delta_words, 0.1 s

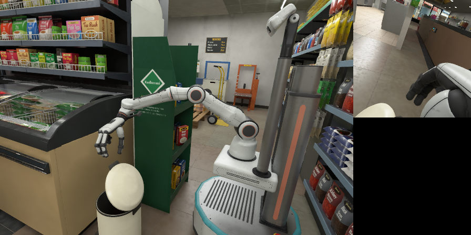R -323 460 865, 9 95 -29, -62 -18 -77, 64, tips 21 24 176, 34 109 178, 9 109 178, -14 57 94, -30 56 85. Camera 1093, 1 28 96, 100 -5 0

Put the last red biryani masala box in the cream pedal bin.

R right 17 up 28 near 4 tipaway 2 cw 1t500500500m500500499r500500500l500500500
